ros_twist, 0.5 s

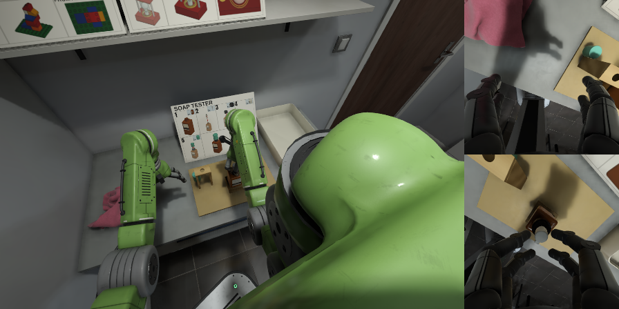R 412 -373 977, 0 0 -100, 23 -97 0, 31, tips 18 -24 146, 18 23 146, -18 19 145, -18 -19 145. L 522 -93 987, 0 0 -100, 0 -100 0, 126, tips 18 74 147, 18 -74 147, -18 -74 147, -18 74 147. Base. Camera 90 -52 1641, 46 -41 -79, -66 -75 0

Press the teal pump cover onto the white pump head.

right_twist: {linear: {x: 0.000, y: 0.001, z: 0.027}, angular: {x: 0.00, y: 0.00, z: 0.01}}
right_gripper: {position: 0.041}
right_thumb: {thumb_x: 0.000, thumb_y: -0.012, thumb_z: 0.000}
right_index: {index_x: 0.000, index_y: 0.014, index_z: 0.000}
right_middle: {middle_x: 0.000, middle_y: 0.016, middle_z: 0.001}
right_ring: {ring_x: 0.000, ring_y: -0.017, ring_z: 0.002}
left_twist: {linear: {x: 0.000, y: 0.000, z: 0.000}, angular: {x: 0.00, y: 0.00, z: 0.00}}
left_gripper: {position: 0.126}
left_thumb: {thumb_x: 0.000, thumb_y: 0.000, thumb_z: 0.000}
left_index: {index_x: 0.000, index_y: 0.000, index_z: 0.000}
left_middle: {middle_x: 0.000, middle_y: 0.000, middle_z: 0.000}
left_ring: {ring_x: 0.000, ring_y: 0.000, ring_z: 0.000}
cmd_vel: {linear: {x: 0.000, y: 0.000}, angular: {z: 0.000}}
